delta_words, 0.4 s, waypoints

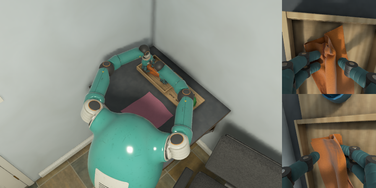R 173 1506 1129, 33 90 27, -70 43 -57, 32, tips 0 -25 145, 12 24 146, -12 25 146. L 40 1510 1231, 18 97 16, 75 -23 62, 30, tips 0 25 145, 12 -23 147, -12 -22 147. Base. Camera 1550, -1 83 55, 100 2 0

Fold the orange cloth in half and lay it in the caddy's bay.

R left 4 near 3 tipaway 0 close 12t500506500i500492500m500494500 L right 1 up 1 close 16t500492500i500509500m500509500 B500500500
